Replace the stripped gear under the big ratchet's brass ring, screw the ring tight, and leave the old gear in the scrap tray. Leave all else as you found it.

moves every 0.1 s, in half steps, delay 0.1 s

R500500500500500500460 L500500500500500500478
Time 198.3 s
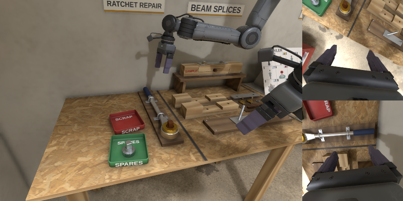C529 R515565450486599492463502593094e611522449 L565557331484590541585491553094e642490271

R493496496501498502460 L493496504499498498500
R484490490502496507460 L483492510497494495500e470484502
R465480476505492514500 L464482517492488492500e443468505
R446470461507486520500 L446470525487480488500e412454520
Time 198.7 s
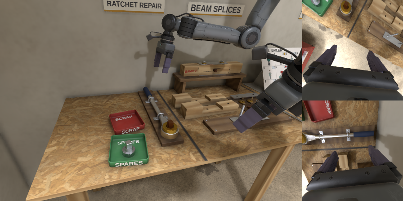C529 R513564448482598493461499592092e610522449 L563556332486591539583489555093e639489272

R434458451510484525462 L432462536485476486500e394442534
R431452448509482529500 L428460539484474483500e386432548
R436452446509482529500 L430460537484474483500e388426561
R439448440509482529500 L428458537481474485500e395420575
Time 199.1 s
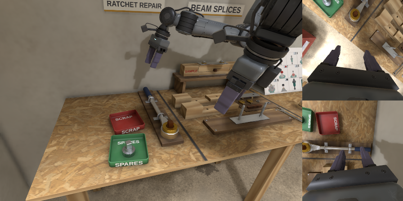C529 R499555438464593496451485586046e606520446 L548548340490596526570488571072e617476279

R440442436508482531500 L428460537481472487500e404414586
R443440435506482531500 L428460539480472489500e415416601
R448438432507482529500 L430460537482472491500e424418614
R452436431506482531500 L432462536482474491500e441424629
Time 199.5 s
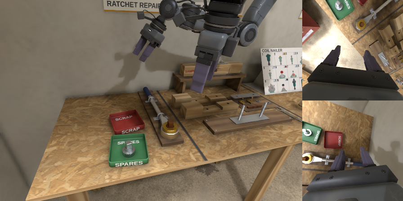C529 R486542423445583495445468578046e602518443 L532539348496599511552493585072e596458298

R457434430504482530500 L443468526485478494500e458442619
R461434428504482530500 L462476519488486497500e477464593
R466432427504482530500 L481488509494492498500e488482553
R474436429503482528500 L493496504
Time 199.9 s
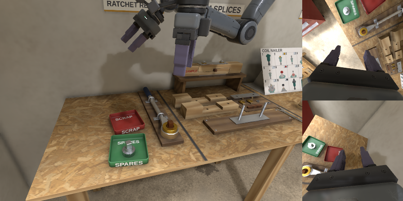C529 R476527408428569490445452568046e598515439 L521533353500600500539500592072e586446323

R481446441503486521500
R486462459502492515500
R493482481513486512500e492496514
R498494493534472511500e487500540
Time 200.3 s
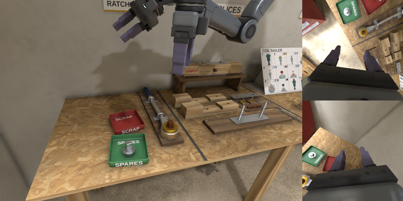C529 R472517396420558484446442561046e596513436 L521533353500600500538500592072e586445325

R499498502558458514500
R500498500577446514500
R500500500585440516500
R500502500587436517500e465476576
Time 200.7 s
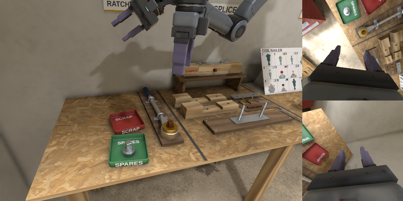C529 R472517396419557484441419506046e591512448 L521533353500600500538500592072e586445325

R500500500587436517500
R499500502587438517500
R500500500587438517500
R500500500587438517500e459452553
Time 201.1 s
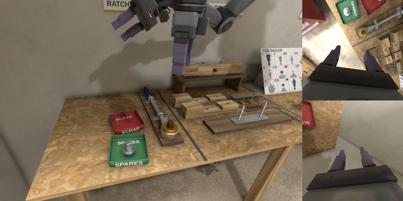C529 R472517396419557484468435431046e583506463 L521533353500600500538500592072e586445325

R500500500587438517500
R500500500587438517500
R501500498587438517500
R500500500587438517500e462438527
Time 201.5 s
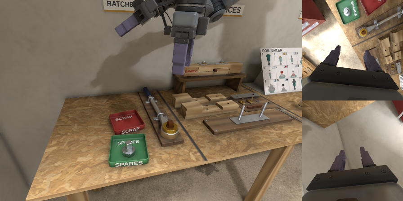C529 R472517396419557484516494401046e574495474 L521533353500600500538500592072e586445325

R500500500563454511500
R499500502528482503500
R501500498
R501500498498500499500
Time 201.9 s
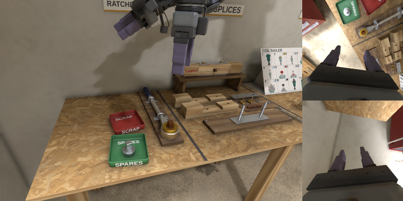C529 R472517396420557484539531414046e569485478 L521533353500600500538500592072e586445325

hold
R500500500
R501500498500500500500 B499503495
B498510481
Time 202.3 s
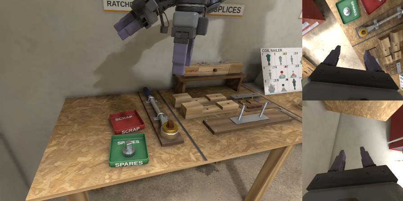C529 R472517396420557484539531413046e569486478 L521533354500600500539500592072e586445325

B497520463
B496529448
B495534440
B495535438
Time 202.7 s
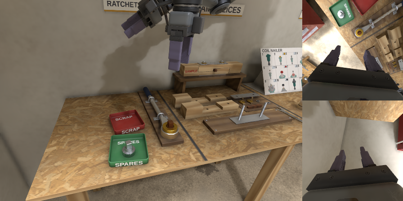C529 R477517411418557494529531409046e580486479 L521533362500600500550500587072e582445326

B495532441
B496526451
B497518466
B499509484
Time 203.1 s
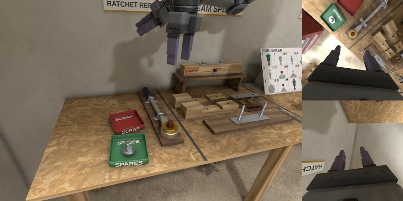C529 R488517429418557507513531406046e602486480 L522533374500600500563500577072e576445328

hold
hold
hold
hold
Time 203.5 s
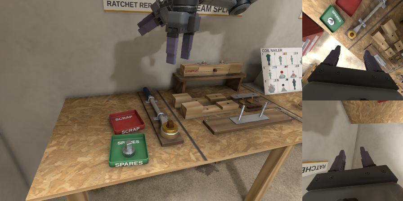C529 R488517431419557509512531406046e605486479 L522533375500600500564500577072e575445328

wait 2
R500504500 L500504500
R500514500e500514500 L500514500e500514500
R500526500e500526500 L500524500e500526500
R502534501e500536500 L502534501e500534500
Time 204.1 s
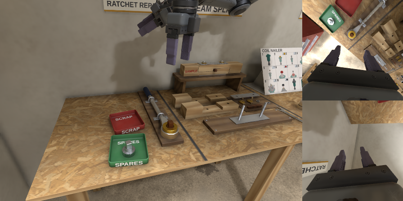C529 R488518431419557509512531406046e605487479 L522534375500600500564500577072e575446328

R500540500e500540500 L500542500e500540500
R500550500e500544500 L500550500e499548502
R500552500e500544500 L500552500e501548502
R500546500e500544500 L500546500e500544500
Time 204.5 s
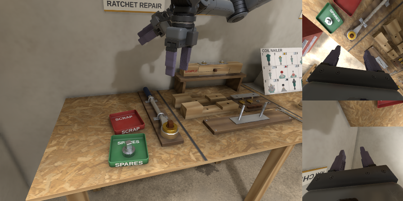C529 R488528430419557509512531406046e605495479 L522544375500600500564500577072e575455329

R500544500e500544500 L500544500e500544500
R500544500e500544500 L500542500e500544500
R500544500e500544500 L500542500e500544500
R500542500e500544500 L500542500e500542500
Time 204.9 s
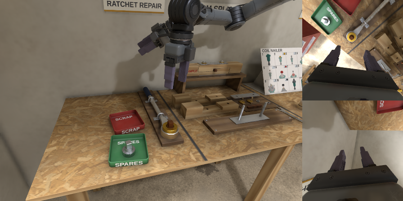C529 R488538430419557509512531406046e605505479 L522554375500600500564500577072e575465329

R500542500e500544500 L500542500e500542500
R500542500e500542500 L500542500e500542500
R500542500e500542500 L500542500e500542500
R500540500e500542500 L500542500e500542500
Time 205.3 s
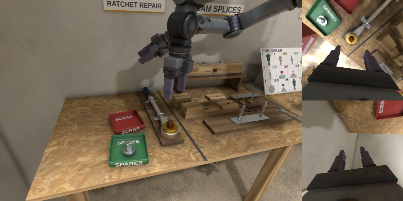C529 R488548431419557509512531406046e605515479 L522563375500600500564500577072e575474329

R500542500e500542500 L500542500e500542500
R500540500e500540500 L500540500e501540498
R500540500e500540500 L500538500e500540500
R500538500e500540500 L500538500e500540500
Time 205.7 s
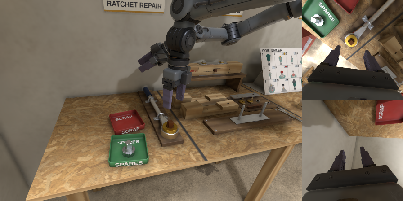C529 R488557431419557509512531406046e605524479 L522573375500600500564500576072e575484329

R500540500e500540500 L500540500e500540500
R500538500e500540500 L500538500e500538500
R500530500e500538500 L500530500e499534498
R500520500e498530499 L500520500e499524498
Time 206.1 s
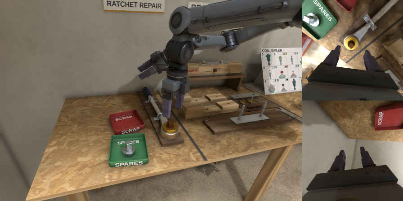C529 R488565431419557509512531406046e605533479 L522581375500600500564500577072e575492329

Le498512499
hold
L498502499
R500504500 L500504500
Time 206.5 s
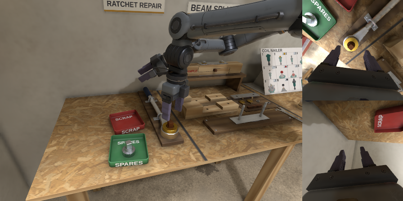C529 R488568431419557509512531406046e605537479 L522583375500600500564500577072e575496328

hold
R500502500502498501500
R500500500530478498500 L500508500
R500500500566454493500 L501518498
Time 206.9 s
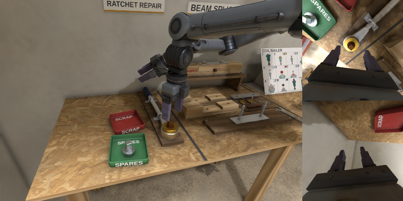C529 R488568431418557509512531406046e605536479 L522584375500600500564500577072e575496328

R500498500586442490500 L499534498e503508505
R500500500589438491500 L497548495
R500500500589436491500 L497552495
R499502502588438488500 L499546498
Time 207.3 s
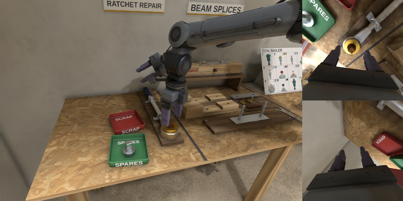C529 R488568430418557509546574450046e600525483 L522591374500600500564500576072e576498330

R500500500588438488500e477440502 L500532500
R501500498587438490500 L498518499500500500460
R500500500589438491500 L499510498498500499460
R500502500587440490500 L500506500500500500460
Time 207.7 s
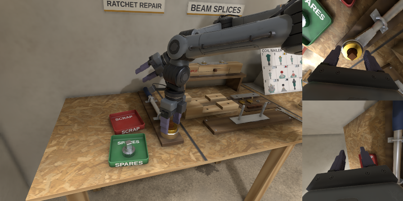C529 R488568431419557508557576530046e596513484 L522598374500600500564499577072e577503332

R500500500557460495500
R500500500521484497500
L502500501500500500490
L502502501500500500490
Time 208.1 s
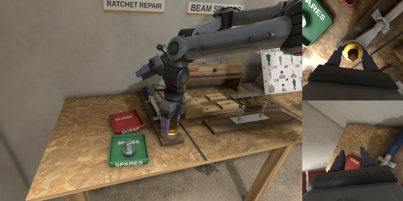C529 R488568430418557509543551574046e593505483 L521599374500600500564500577057e577504333

L502502501500500500490
L502502501500500500490
hold
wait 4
R501500498538474496500e489470495 L502500501500466500500
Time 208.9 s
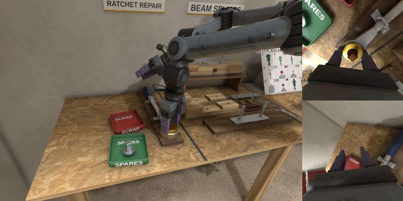C529 R488568431419557509544551574046e593505483 L521599374500600500564500577058e577504333

R501500498572448492500 L502500501500432500500
R500498500572448492500 L502500501500412500500
R501502502558460493500 L502500501500400500500e501506502
R502502501532478496500 L502500501500396500500e499500502
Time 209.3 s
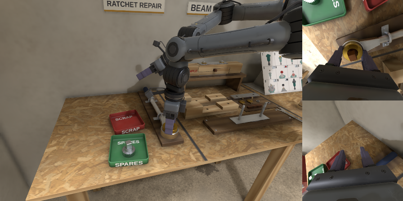C529 R488568430419557508517509598046e591498481 L522599374500600500518500598058e577506332

R500500500 L502500501500394500500e498498499
L502500501500394500500
L502500501501396498500e501502504
L502500501501396498500e501496504
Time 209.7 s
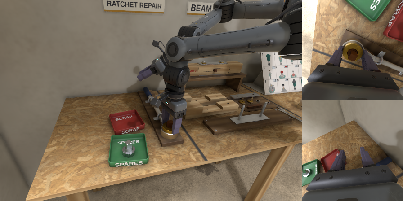C529 R488568431419557509511500599046e590495480 L522599374500600500441500581058e577506333

L502500501500394500500e501498498
L502500499500394500500e499500498
L502500499500396500500
L502500499500396500500e498500499
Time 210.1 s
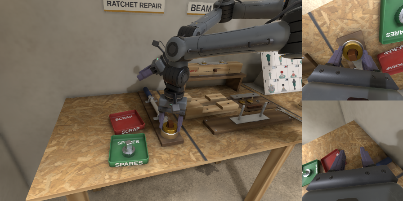C529 R488568431419557509511500599046e590495480 L521599374500600500401500515058e577506333

L502500499500396500500e496494499
L502500499500394500500
L502500499500394500500e499498498
L502500499500394500500
